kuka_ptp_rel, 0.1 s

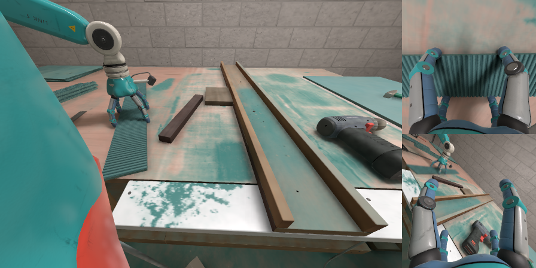R joints 22 50 -25 118 118 -41 40, 398 -111 215, 16 98 -10, 98 -17 -14, 126, tips 0 -73 123, 72 0 123, 0 72 123, -72 0 123. L joints -30 87 3 118 -104 67 -50, 239 527 12, 0 0 -100, 33 -94 0, 122, tips 0 70 123, 67 0 123, 0 -65 123, -64 0 124. Torso joints 497. Camera 134 64 244, 54 58 -61, 74 -68 0

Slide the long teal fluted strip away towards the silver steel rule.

L: PTP_REL {A1 0.99, A2 -0.20, A3 -0.67, A4 -0.32, A5 0.09, A6 0.43, A7 1.58}
L: GRIP(106.8)
